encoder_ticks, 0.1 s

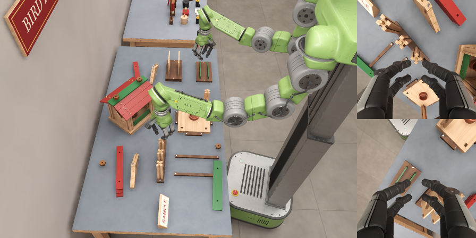R joints 10 -7 74 38 132 133 69, 528 -272 201, 0 0 -100, 60 80 0, 22, tips 18 -19 147, 18 19 146, -18 19 146, -18 -19 147. L joints 12 16 35 59 58 -145 -162, 569 303 193, -1 -1 -100, 89 -46 0, 22, tips 19 19 147, 18 -19 147, -18 -19 147, -18 19 147. Torso joints 823. Base. Camera 290 1022 1254, 17 -60 -78, -96 -29 1
2159,1963,2893,2483,3545,3557,2830,22,18,-19,147,18,19,146,-18,19,146,-18,-19,147,2189,2233,2448,2724,2707,403,204,22,19,19,147,18,-19,147,-18,-19,147,-18,19,147,823,0,0,2048

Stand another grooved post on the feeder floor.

2160,1962,2894,2483,3544,3558,2830,22,18,-19,147,18,19,147,-18,19,147,-18,-19,147,2199,2257,2397,2733,2664,452,133,22,19,19,147,18,-19,147,-18,-20,147,-18,19,147,823,0,0,2048
